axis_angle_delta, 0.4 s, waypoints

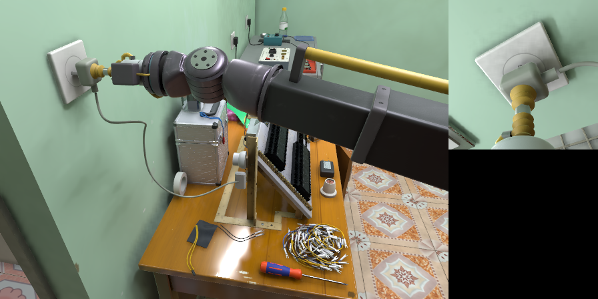R 776 481 1252, 71 71 0, -19 19 -96, 0. Camera 232 573 1415, 72 -44 -54, -54 -84 -4

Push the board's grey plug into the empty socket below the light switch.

position: 0.6 0.6 0.0; rotation: -0.55 -0.43 0.72 0.7
